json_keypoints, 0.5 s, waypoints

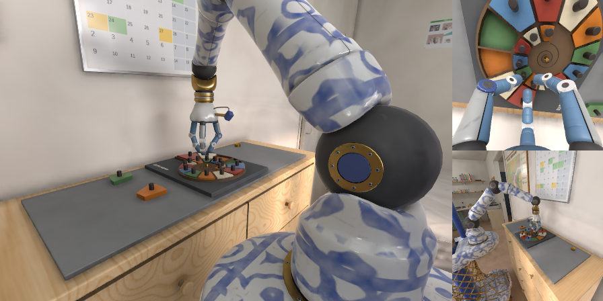R 540 -211 74, 1 0 -100, 35 94 0, 22, tips 0 -19 146, 17 10 146, -16 9 146. Base. Camera 25 283 266, 63 -73 -27, -76 -65 2
{"arm": {"points": [539.7, -211.2, 193.8, 532.9, -230.8, 73.7, 547.8, -191.4, 73.8], "thumb": [0.0, -19.0, 146.2], "index": [16.7, 9.8, 146.4], "middle": [-16.3, 9.3, 146.2]}, "base": [0.0, 0.0, 0.000]}

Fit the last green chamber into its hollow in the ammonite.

{"arm": {"points": [618.7, -25.6, 201.5, 603.8, -41.5, 81.5, 634.0, -10.0, 81.5], "thumb": [0.0, -19.2, 146.2], "index": [17.2, 10.2, 146.4], "middle": [-16.8, 9.4, 146.2]}, "base": [0.0, -0.1, 0.000]}
